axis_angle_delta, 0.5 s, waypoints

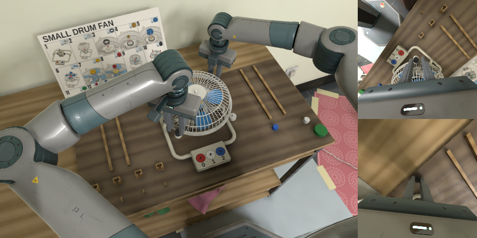R 754 -88 24, 0 0 -100, -77 -64 0, 18. L 510 151 170, 1 0 -100, 64 77 0, 28. Base. Camera 150 250 849, 49 -15 -86, -33 -94 -2

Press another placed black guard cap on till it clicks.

right position: 0.0 0.0 0.0; rotation: -0.14 -0.99 -0.05 0.1; gripper: 0.0
left position: 0.9 1.1 -0.5; rotation: 0.17 -0.67 -0.72 0.1
base: 0.0 0.0 0.0
